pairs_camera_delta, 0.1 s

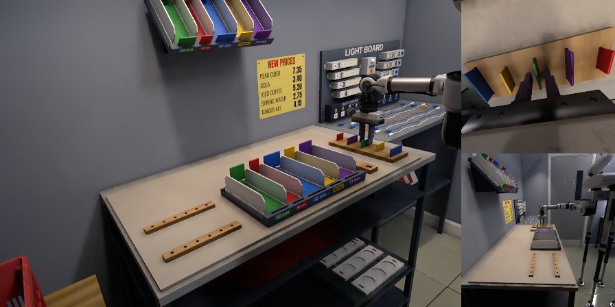R 542 -53 1214, 8 93 36, -55 -26 80, 24. Base. Camera 484, -9 -93 -36

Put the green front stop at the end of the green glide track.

position x=+1 y=+12 z=+4 rotation rx=+0.1 ry=+0.0 rz=+0.0
